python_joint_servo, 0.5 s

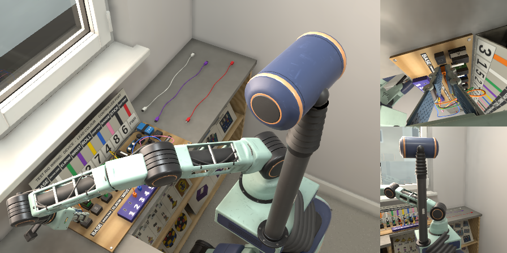R joints -63 62 -18 48 -6 94 135, 430 412 75, 6 -51 -86, 99 12 0, 11. Torso joints 217. Base. Camera -216 727 1187, 40 -54 -74, -81 -59 0
arm.servo_j([-1.093, 1.084, -0.318, 0.833, -0.101, 1.635, 2.353])
arm.gripper.move(0.011)
torso.move(0.217)
base.move(0.000, 0.000, 0.000)

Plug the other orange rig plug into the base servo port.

arm.servo_j([-1.104, 1.096, -0.320, 0.844, -0.101, 1.611, 2.370])
arm.gripper.move(0.000)
